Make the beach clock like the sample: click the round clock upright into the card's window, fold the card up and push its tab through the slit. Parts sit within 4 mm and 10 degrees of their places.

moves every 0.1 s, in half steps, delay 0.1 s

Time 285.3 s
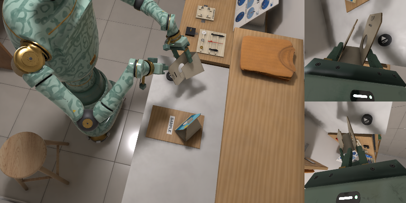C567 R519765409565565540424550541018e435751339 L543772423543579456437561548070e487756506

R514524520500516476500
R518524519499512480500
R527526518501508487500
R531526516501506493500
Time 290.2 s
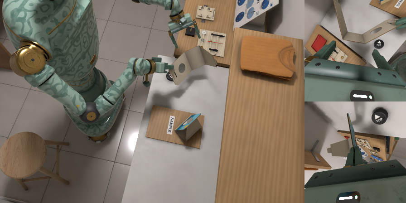C567 R528774415577555532437561548003e433760350 L547764446543578455410538480110e483755519

R464512514495494493500 L465508480520522499500
R461514514495494493500 L460510478524526500500
R461516514495494493500 L459510477525528498500
R460516515497494492500 L459510477525528498500
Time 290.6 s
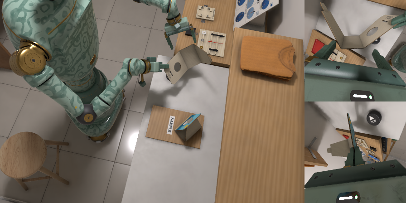C567 R520777418579552533438566543003e428764349 L539766441537585462409540502110e486752517

R460514515497492492500 L460510478524526500500e517494475
R460514515495492493500 L462508477526526501500
R460514515495494493500 L462510477527528500500
R460514515494494492500 L463510478525528498495
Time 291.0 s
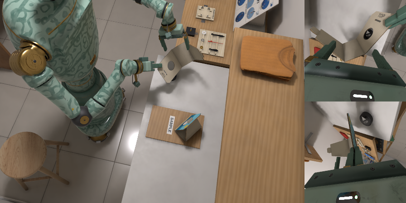C567 R512780422579549536440570538003e422768348 L531768437531591471412538528110e490750511

R460516515494494492500 L469516481525526498500
R460514515495492493500 L477522480527526500495
R460516515497492492500 L489532479527526500500
R460516515497494492500 L496538480527524500495
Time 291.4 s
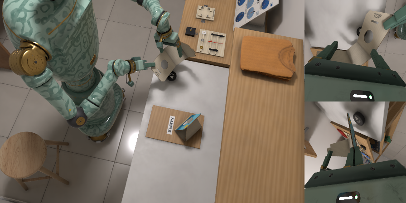C567 R504784425580546538442575532003e416771347 L525772432527595484421532552100e493749504

R459516517495494493500 L499540483527524500500
R459514517495494493500 L500540484527524500495
R460514515495492493500 L502540483528524498500e497510455
R460514515495492493500 L502540483528524498495e493510454
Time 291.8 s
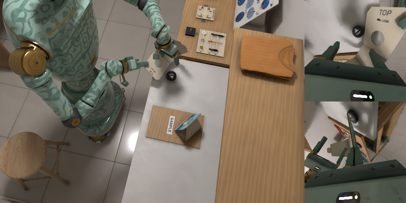C567 R495787429581543540445579526003e409773348 L525781429526596498432520571090e493750495

R460516515495494493500 L502540483525524498500e493510457
R460514515497494492500 L503540484525524498495
R465512512495494493500 L505550488523522499500
R472510510497496495500 L507558492518516497500
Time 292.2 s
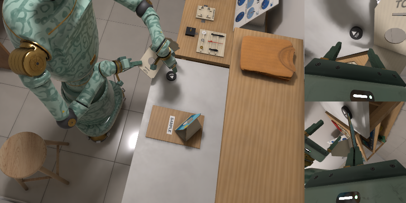C567 R487791432581540543448583521003e403775348 L526790425528595512446505584080e491752486

R483506507 L508560499510508498500
R495502503498498499500 L509554502503504500500
L505532504
R500500500500500500500 L502512501
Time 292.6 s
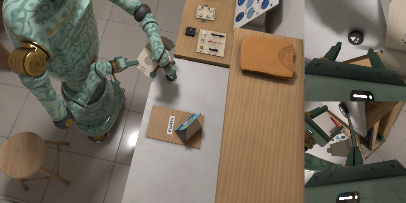C567 R484792433581540544449584518003e402776348 L528802425530594517452499588080e489754484

hold
L499498502
L500500503
L503516503
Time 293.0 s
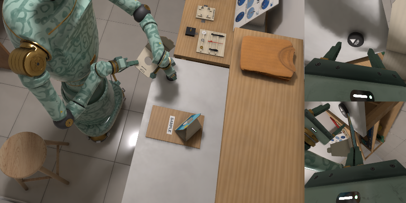C567 R484792433581540544449584519003e402776348 L528803425530594517452500588080e489754485

L505534504501500498500
L505540504
L505536504
L503528503
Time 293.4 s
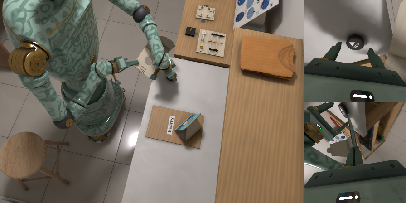C567 R484792433581540544449584519003e402776348 L529810426530594517452499587080e488756484

L503518503498500499500
L502508501
hold
hold
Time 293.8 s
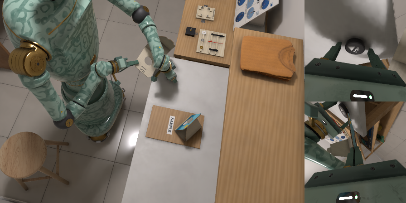C567 R484792433581540544449584519003e402776348 L530813426531594517452500588080e487757485

L500500500500500500460
L500500500500500500460
L498498499500500500460
L497498500500500500490
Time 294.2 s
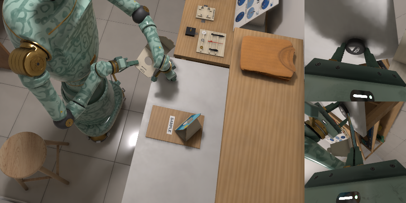C567 R484792433581540544449584519003e402776348 L530813426531594517452500588055e487757484

L499494502500500500490
L499470502500500500490
R501500498500500497500 L498442499500504500500
R507506495497504492500 L493436496500510500500
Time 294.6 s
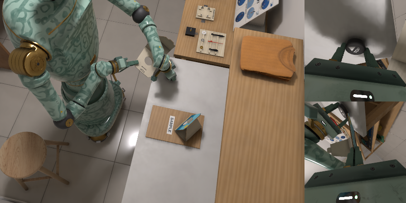C567 R484792433581539544449584519003e402776348 L529809426531594517452500588055e488755485

R514512491495506488500 L486446495500518503500
R519516487492508482500e488508514 L480462493500526503500
R523520486490510478500e484510518 L477474490500532503500
R525522484489512477500e480512525 L472482489499534504500
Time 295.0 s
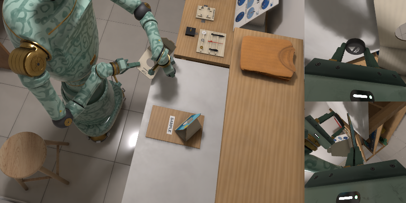C567 R487795431586533538459590516003e399777351 L526799425532594511466500594055e490754489

R523522483490512475500e479514527 L472484489499534504500
R521522482488510474500e481514528 L474486490499536504500
R521522482489510477500 L475488492499536502500
R523524480490508478500 L477490490497536500500
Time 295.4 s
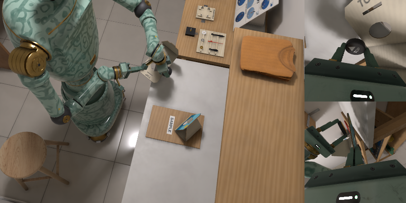C567 R492800427594519529477597511003e395780357 L521796423531595502492500600055e490754493

R521526479490508478500 L480494493498536499500
R518528479489506479500 L483498493498534499500
R518530479489506479500 L484504494497534497500
R516532482492504482500 L487520499498534496500
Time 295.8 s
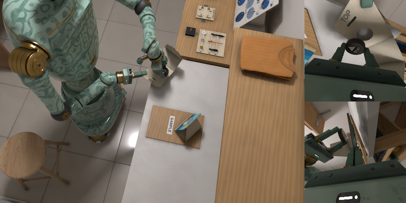C567 R497806422597507523492600504003e396781360 L516795421532595493518502598055e489754497

R511536488495502488500 L489536506500532497500
R505534494 L494548513503524497500
R501526498498500499500 L497548513503516497500
R497516500 L498532509503508497500
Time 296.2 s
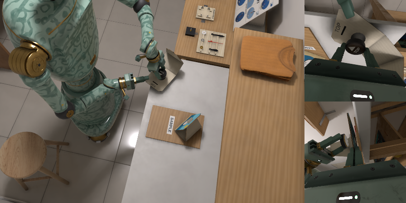C567 R499813420598500522500600500003e400781362 L515803422532594486538500593055e487757502

L500510503
hold
hold
hold
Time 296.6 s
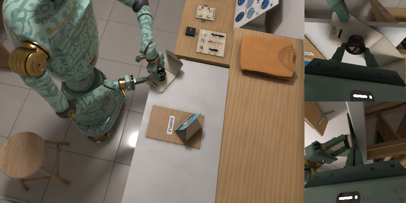C567 R498815420598500522500600500003e400781363 L515806423532594486540499592055e486757502

hold
R500500500
hold
R500500500
R500500500
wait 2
R500502500 L500508500
R500504500 L500518500500500497500
R499504502 L500524500
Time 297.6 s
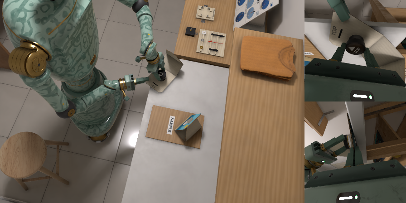C567 R499815420598500522500600500003e400781363 L515807423533594487540499592055e486758502

R499502502 L503524500
L503520500
R500502500 L500518500501500498500
L500516500
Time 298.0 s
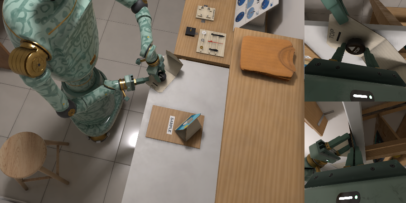C567 R498816420598500522500600500003e400781363 L515812423534593486540499592055e485759502

L497514500
L497514500
L499520502
L499522502
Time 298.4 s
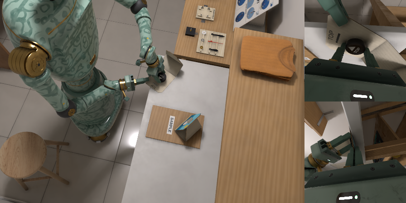C567 R498816420598501522499600500003e401781363 L515813423535593486540499592055e484760502

L497524500
hold
hold
L497520500
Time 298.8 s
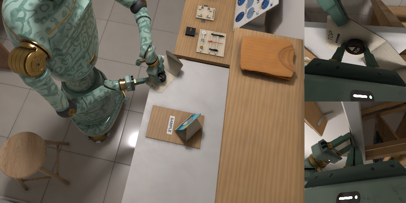C567 R498816420598501522500600500003e401781363 L515813423535593486540499592055e484760502

L497516500e493508496
L497512500
L497506500
L497502500
L498496499
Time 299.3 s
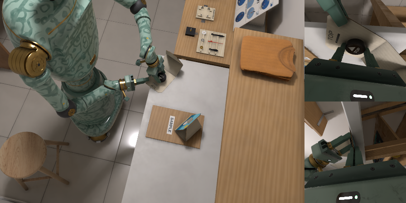C567 R498816420598501522500600500003e400781363 L515813423535593486540499592055e484760502

L498494499502502501500
R500498500 L498492499
hold
hold
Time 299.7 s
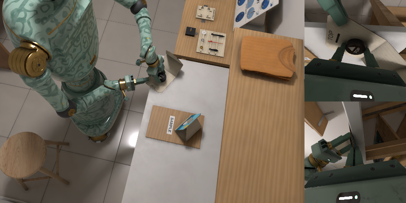C567 R498816420598500522500600500003e400781363 L515813423534593487540498592055e484760502

hold
L497498500500500500517
hold
hold
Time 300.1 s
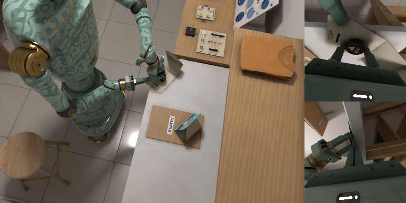C567 R498816420598500522500600500003e400781363 L515812423534593487540498592072e484760502

hold
L499482502
L493448502
R499492502 L490418502
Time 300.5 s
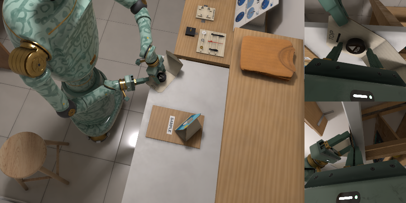C567 R499816420598500522500600500003e400781363 L515810423534593487540498592072e485759502

R497482500 L489402498501500496500
R497468495 L495394490504500493460
R496456486496502502500 L503392481506500490460
R494448471488502505500 L511394472511502488460
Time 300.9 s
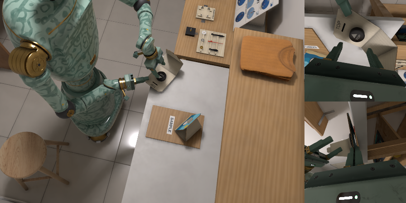C567 R498811419598501522499600499003e397781360 L513789422538592488540496591052e491752499

R488446453479502508500e467488447 L520398465512504486480
R486450437474502512500e472482435 L527406463513506488500
R494456425472502513500e484474430 L533420468513508488500
R506468415472504513500e501466426 L543440479516508488500
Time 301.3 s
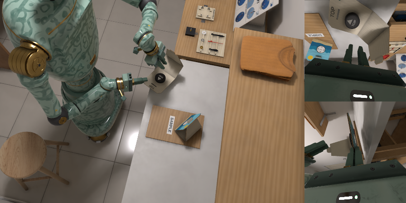C567 R496801408597512519491598484003e392777347 L518768415546589494543484589016e499739486

R518482404474506514500 L549464490518510486500
R521492407478508516500 L548480497516510488500
R519496424484506512500 L538488499512508489500
R514498451491504508500 L524492500508506494500
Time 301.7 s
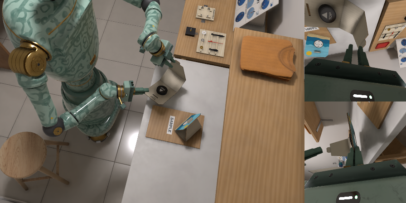C567 R499797389596526512479592468003e394769334 L528761413554584501546470583016e500735482

R506498478 L510498501504502495500
hold
hold
hold
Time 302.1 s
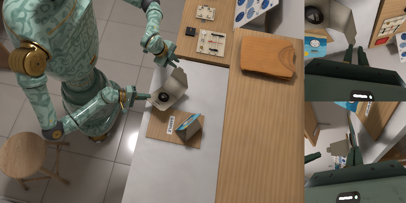C567 R500797384595528510477591466003e395768333 L530761413556583502547466582016e500735481

hold
L503502500492506506500
L507506501487512512500e494522524
L510510504481514515500
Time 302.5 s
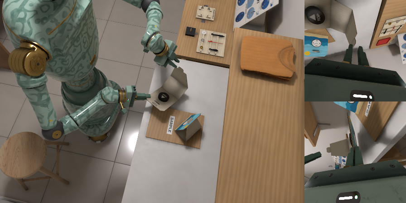C567 R500797385595528510477591466003e395768333 L531761413552585496551472581016e499737484

R500498500 L511512502480516517500
L510510501479518518500
L510510501480516517500
L510512501482514514500
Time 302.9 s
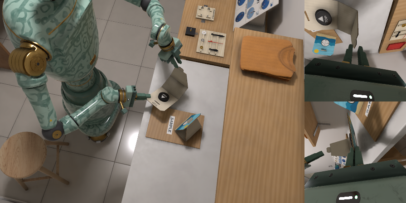C567 R500797385595528510477591466003e395768332 L533764413539589478563491577016e498741491

L510514498486510509500
L510520495490506505500
L509522492495504503500
L508520494
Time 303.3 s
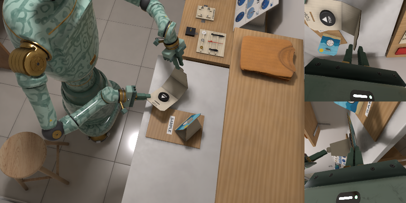C567 R500797384595528510477591466003e395768332 L536768412533589469568501574016e496744493

L505514497
L501506498
hold
hold
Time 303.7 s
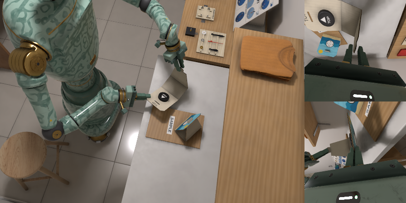C567 R500797385595528510477591466003e395768332 L537770411533589469568501573016e496745493

L500500500500500500493
hold
L497500500500500500497
L497498500
L499498502500500500497
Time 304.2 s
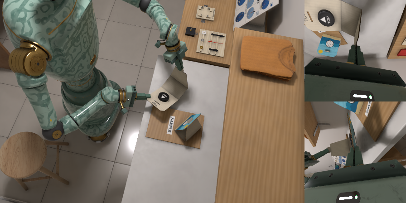C567 R500797385595528510477591466003e395768332 L536770411533589469568501573003e496745493

hold
R501496498496500502500 L506504505504498495500
R504492493492498506500 L514510515511496491504
R506488490488494508500 L523518523519492485500
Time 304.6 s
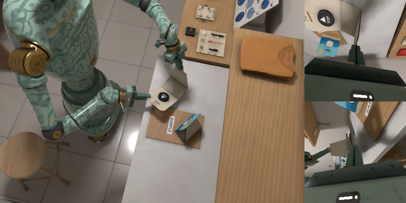C567 R501796384595530510475590464003e396767331 L537771412535589471567498574002e496745493

R506486487486494509500 L526526528523490480500
R508484488485494511500 L526530528526490480500
R508484488485494511500 L526536528526490480500
R511484488484494510500 L523542525527490481500
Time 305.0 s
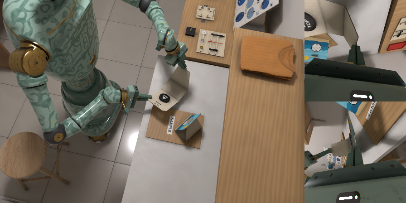C567 R502793382591539512470584454003e402760325 L543777417549586488560476577002e495746491

R511486488484494510500 L520546523527490481500
R511484488484494510500 L517552520527490484500
R509484489485496511500 L514556518527490484500
R509486489486496509500 L511554515526490486500
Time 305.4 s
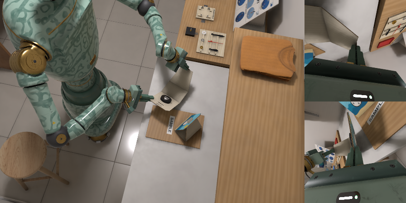C567 R505790379587548512466575444003e408753321 L548788422561579508550454574002e493749486

R508488491488496505500 L506546511522492487500
R507492492490498505500 L502534507518494492500
R504494495493498502500 L502522504512496495500
L500510503
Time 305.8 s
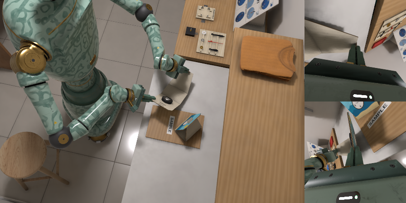C567 R506789378583554511464569437003e411750320 L549797423567571522541440569002e491751480

L499504502
R500498500498502499500
hold
hold
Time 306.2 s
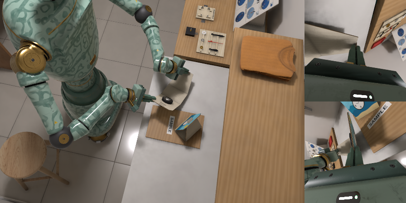C567 R506788378583554511464568437003e411750320 L549798424568570523540439568002e491751480

hold
hold
hold
R498496499
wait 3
